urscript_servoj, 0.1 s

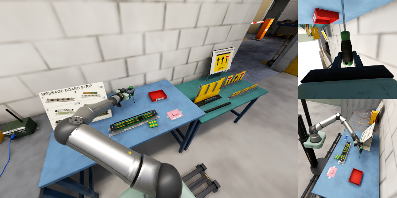R joints -39 68 -61 96 -66 32 141, 676 -210 189, 38 -92 -9, 93 38 0, 33. Torso joints 553. Base. Camera 1 100 713, 61 -44 -66, -59 -81 0
servoj([-0.6746, 1.1785, -1.0586, 1.6680, -1.1576, 0.5649, 2.4580])
rq_move(178)
set_torso([0.553])
set_base([0.000, 0.000, 0.0000])

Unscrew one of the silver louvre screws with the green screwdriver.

servoj([-0.7175, 1.3698, -1.1327, 1.6543, -1.1863, 0.6507, 2.6300])
rq_move(190)
set_base([0.000, 0.000, -0.0001])
